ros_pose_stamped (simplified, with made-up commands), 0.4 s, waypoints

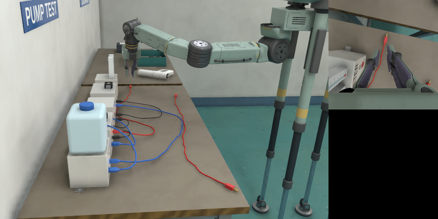R 885 -135 97, 10 -31 -95, -94 -33 1, 20. Base. Camera 668 1424 512, 2 -93 -36, -100 -3 2
pose: {position: {x: 0.8854, y: -0.1351, z: 0.0968}, orientation: {x: 0.805, y: -0.570, z: 0.130, w: 0.098}}
gripper: {position: 0.0200}
base: {forward: 0.0000, left: 0.0000, turn_left: 0.000}

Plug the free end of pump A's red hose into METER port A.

pose: {position: {x: 0.8915, y: -0.1734, z: 0.0729}, orientation: {x: 0.752, y: -0.648, z: 0.092, w: 0.080}}
base: {forward: 0.0002, left: 0.0000, turn_left: 0.000}
